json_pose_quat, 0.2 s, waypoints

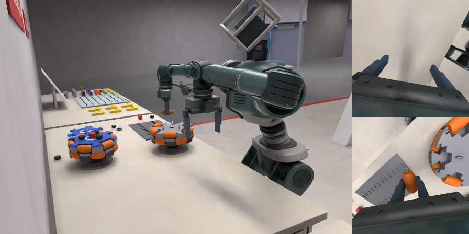R 379 -279 130, 0 -1 -100, 19 98 0, 28. L 330 219 173, 0 0 -100, -96 -27 0, 110. Base. Camera 587 1139 480, -17 -95 -26, -98 19 -4
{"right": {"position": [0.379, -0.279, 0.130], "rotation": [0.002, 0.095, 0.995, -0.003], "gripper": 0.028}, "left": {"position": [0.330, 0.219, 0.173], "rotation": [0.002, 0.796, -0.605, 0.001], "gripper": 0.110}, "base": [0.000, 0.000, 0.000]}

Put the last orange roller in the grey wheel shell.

{"right": {"position": [0.365, -0.195, 0.126], "rotation": [-0.001, 0.125, 0.992, 0.003], "gripper": 0.000}, "left": {"position": [0.331, 0.219, 0.173], "rotation": [0.002, 0.795, -0.606, -0.001]}}
